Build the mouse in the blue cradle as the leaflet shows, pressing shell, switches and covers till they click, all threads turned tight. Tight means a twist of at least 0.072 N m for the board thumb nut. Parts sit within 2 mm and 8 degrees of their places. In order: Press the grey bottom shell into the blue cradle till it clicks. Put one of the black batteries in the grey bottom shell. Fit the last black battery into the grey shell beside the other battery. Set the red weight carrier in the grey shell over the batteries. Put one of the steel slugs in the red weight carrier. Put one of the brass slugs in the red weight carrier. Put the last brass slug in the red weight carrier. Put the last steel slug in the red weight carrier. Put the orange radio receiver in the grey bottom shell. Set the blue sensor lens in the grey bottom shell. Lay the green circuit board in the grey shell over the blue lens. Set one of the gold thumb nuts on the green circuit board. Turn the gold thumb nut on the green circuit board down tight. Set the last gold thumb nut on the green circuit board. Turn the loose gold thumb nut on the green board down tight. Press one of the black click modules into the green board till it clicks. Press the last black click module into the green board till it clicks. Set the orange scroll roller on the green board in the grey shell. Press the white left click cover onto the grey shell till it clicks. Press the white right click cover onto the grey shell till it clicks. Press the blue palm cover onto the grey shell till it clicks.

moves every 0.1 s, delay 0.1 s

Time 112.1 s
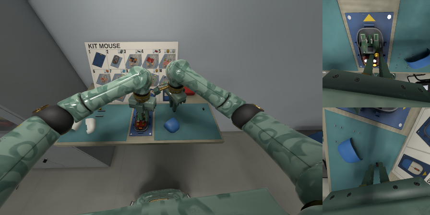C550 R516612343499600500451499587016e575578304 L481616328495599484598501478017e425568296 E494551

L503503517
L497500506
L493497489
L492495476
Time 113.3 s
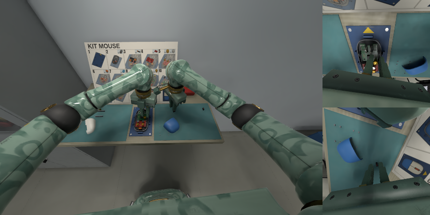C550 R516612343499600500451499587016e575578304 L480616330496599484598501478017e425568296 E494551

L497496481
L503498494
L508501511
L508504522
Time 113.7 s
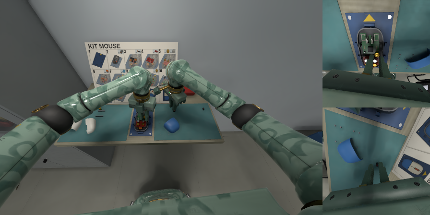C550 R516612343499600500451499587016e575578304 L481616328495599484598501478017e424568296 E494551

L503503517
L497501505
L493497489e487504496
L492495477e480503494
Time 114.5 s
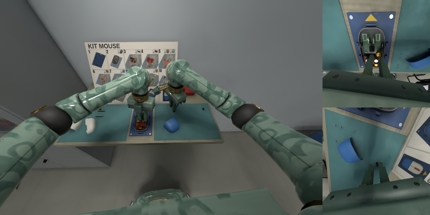C550 R516612343499600500451499587016e575578304 L479615326495599484597501478016e421568295 E494551

hold
L503499499
L507500501
L509502512
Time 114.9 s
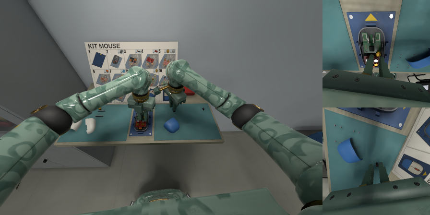C550 R516612343499600500451499587016e575578304 L480615326495599484597501478016e423568295 E494551

L507504522
L503503518
L497500505
L493497489
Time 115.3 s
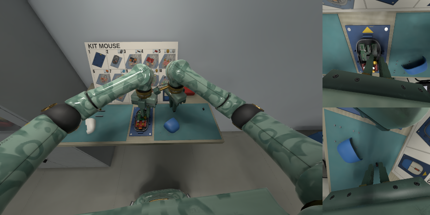C550 R516612343499600500451499587016e575578304 L481616332495598483597501478016e427568296 E494551

L492495477
L497496481e489502496
L503498493
L508502510
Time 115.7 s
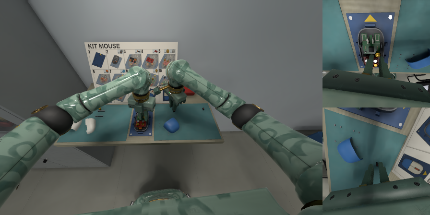C550 R516612343499600500451499587016e575578304 L480615326495599484598501478016e423569295 E494551

L508505523
L503503518
L497501505
L493497488
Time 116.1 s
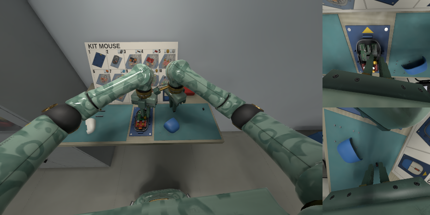C550 R516613343499600500451499587016e575578304 L481616332495598483597501478016e427568296 E494551

L492495476
L497496481
L503498494
L508501511
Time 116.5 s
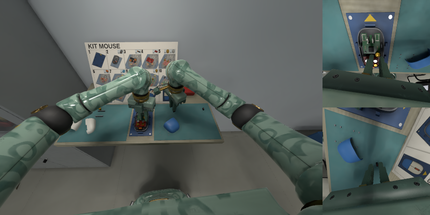C550 R516612343499600500451499587016e575578304 L480615326496599484598501478016e423568295 E494551

L508504522e522503504
L503503518
L497501506
L493498489
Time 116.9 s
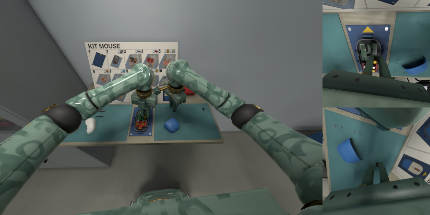C550 R516613343499600500451499587016e575578304 L481616332495598483597501478016e427568296 E494551

L493496476
L497496480
L503498493
L507502511
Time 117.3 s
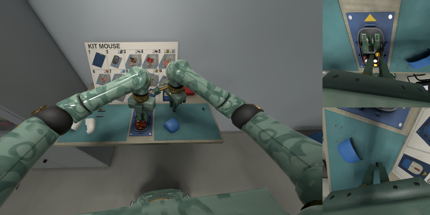C550 R516612343499600500451499587016e575578304 L480615326496599484598501478016e422568295 E494551

L508504523
L503503519
L497501507e502504499
L495499495
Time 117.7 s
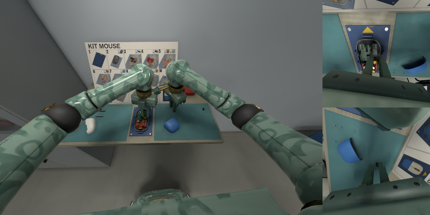C550 R516613343499600500451499587016e575578304 L481616332495598483597501478016e428568296 E494551

L497497487501497500500
L498498490505485501500
L500499496510472502500
L501500499511465501500e485502495
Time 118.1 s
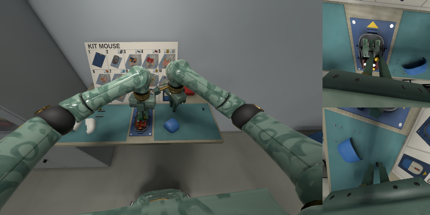C550 R516612343499600500451499587016e575578304 L480616329497599488600503494016e424569295 E494551

L501499499510466499484
L501499499506479499500
hold
hold
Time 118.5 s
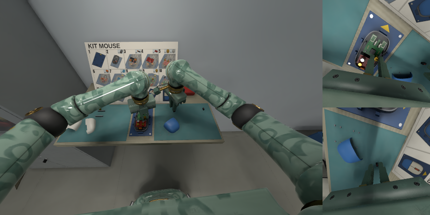C550 R516612343499600500451499587016e575578304 L480616329499600500595501533012e418569294 E494551

L500499499500503500500
L500499499500518500500
L500499499500536500500e503509497
L500499499500548500500
